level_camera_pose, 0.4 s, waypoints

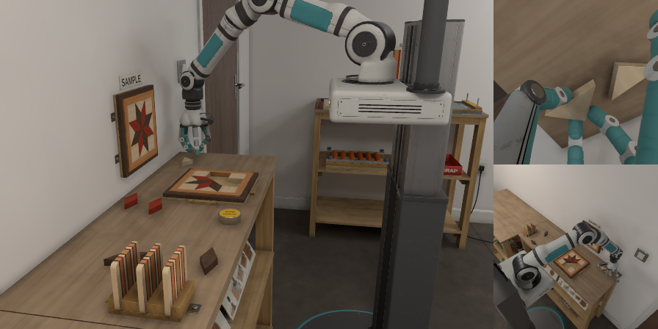R -198 422 1565, 0 100 0, -99 0 11, 26, tips 0 -20 146, 105 -34 136, 13 17 147, -13 17 147, -105 -34 135. Base. Camera 465, 0 30 95, 100 0 0
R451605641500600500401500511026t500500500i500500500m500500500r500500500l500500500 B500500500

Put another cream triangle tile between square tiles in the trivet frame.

R461601616502600501410502456011t500504499i494502504m497496498r502497499l507502505
